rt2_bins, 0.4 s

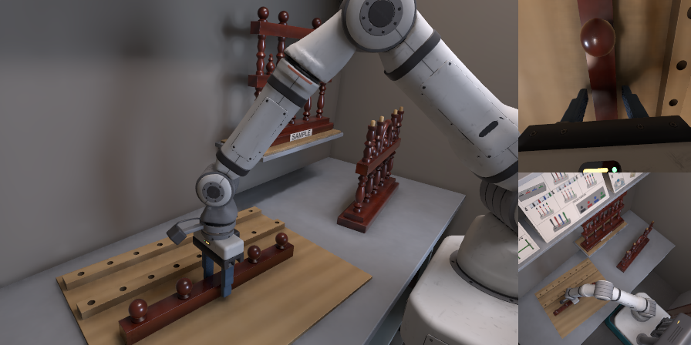R 502 303 33, 0 0 -100, 99 -12 0, 52. Base. Camera 94 684 494, 59 -72 -36, -76 -65 6

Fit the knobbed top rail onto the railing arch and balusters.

0 128 128 125 128 128 128 133 128 128 128
